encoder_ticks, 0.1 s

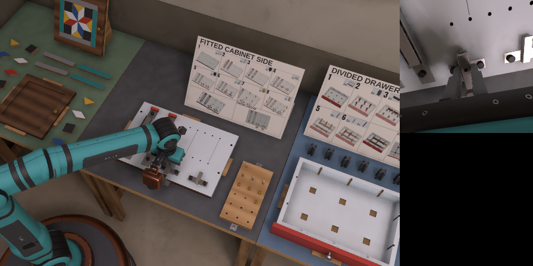R joints 50 -4 111 0 73 141, 406 -415 55, 0 0 -100, -20 -98 0, 18. Camera -249 -678 1425, 51 11 -85, 21 -98 -1
2620,1997,3315,2048,2878,3658,18

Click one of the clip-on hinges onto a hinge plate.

2621,1998,3321,2048,2871,3656,0
